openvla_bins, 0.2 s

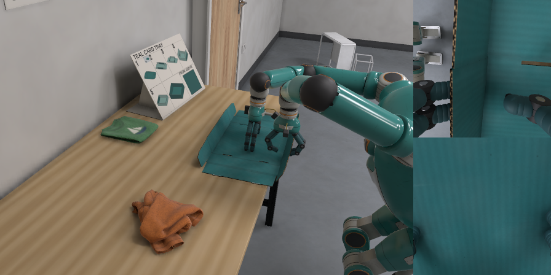R 184 5 1510, -3 87 48, -33 45 -83, 126, tips 0 -75 146, 12 73 147, -12 74 147. L 275 55 1382, -1 88 48, -96 -14 25, 39, tips 0 28 129, 12 -27 131, -12 -28 131. Base. Camera 1548, 3 -87 -48

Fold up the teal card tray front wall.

128 128 128 128 128 128 235 128 128 128 128 128 128 128 128 128 119 126 130 125 132 123 47 128 128 128 128 128 128 128 128 128 128 128 128
